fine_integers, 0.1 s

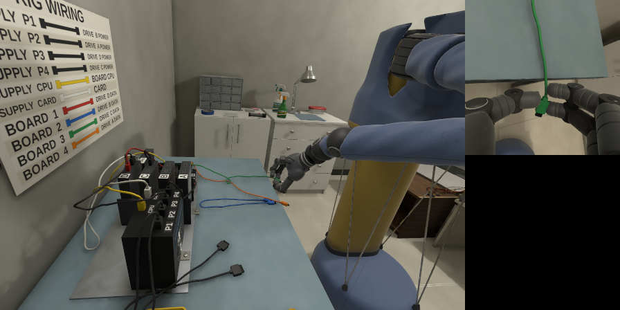R 43 -644 787, -49 -40 -77, -86 12 49, 6, tips 0 -14 157, 15 15 158, -15 14 160. Base. Camera 787 -902 1231, -91 9 -41, 7 100 7
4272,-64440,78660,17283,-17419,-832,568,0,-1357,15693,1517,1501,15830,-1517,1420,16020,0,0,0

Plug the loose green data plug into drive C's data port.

4250,-63947,78444,17278,-17411,-826,0,0,-681,15387,1517,1241,15711,-1517,520,15620,-4,3,3
